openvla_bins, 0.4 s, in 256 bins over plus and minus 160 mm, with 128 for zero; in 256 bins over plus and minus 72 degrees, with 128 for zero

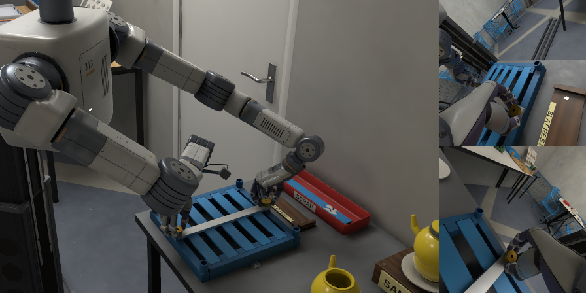R -113 224 1369, -5 88 47, -56 36 -74, 23, tips 15 28 125, 24 66 126, 6 66 125, -10 40 66, -21 39 60. L 139 163 1510, -5 89 45, 100 8 -4, 20, tips 15 -29 124, 23 -64 125, 5 -63 125, -10 -43 56, -22 -41 51. Base. Camera 1663, 5 -88 -47

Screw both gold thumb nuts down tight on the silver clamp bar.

128 128 128 125 180 155 14 130 143 123 126 124 127 128 119 126 128 128 126 129 128 126 128 128 127 131 76 100 89 129 139 130 128 118 129 128 118 129 128 130 131 128 129 130 128 128 128
